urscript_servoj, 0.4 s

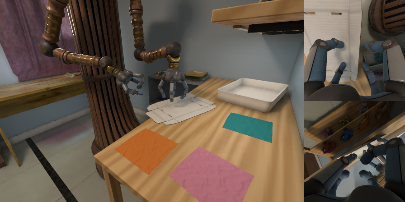R joints -25 -41 -3 123 -5 -32 5, 397 -71 878, 69 32 -64, 58 27 77, 15, tips 0 0 179, 34 0 132, 0 35 132, -34 0 132. L joints -53 8 36 96 -5 -102 44, 552 60 850, 0 0 -100, -88 -47 0, 91, tips 0 55 179, 55 0 179, 0 -55 179, -55 0 179. Torso joints 545. Base. Camera 1010 -642 1178, -62 68 -40, 75 66 -4
servoj([-0.4344, -0.7129, -0.0515, 2.1481, -0.0941, -0.5634, 0.0815]) # right
rq_move(235) # right
set_thumb([0.000, 0.000, 0.179]) # right
set_index([0.034, 0.000, 0.132]) # right
set_middle([0.000, 0.035, 0.132]) # right
set_ring([-0.034, 0.000, 0.132]) # right
servoj([-0.9212, 0.1374, 0.6205, 1.6771, -0.0823, -1.7888, 0.7717]) # left
rq_move(136) # left
set_thumb([0.000, 0.055, 0.179]) # left
set_index([0.055, 0.000, 0.179]) # left
set_middle([0.000, -0.055, 0.179]) # left
set_ring([-0.055, 0.000, 0.179]) # left
set_torso([0.545])
set_base([0.000, 0.000, 0.0000])

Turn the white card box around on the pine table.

set_thumb([0.000, 0.000, 0.178]) # right
servoj([-0.9141, 0.1390, 0.6160, 1.6417, -0.0831, -1.7577, 0.7463]) # left
rq_move(137) # left
set_ring([-0.054, 0.000, 0.179]) # left
set_base([0.000, 0.000, -0.0001])
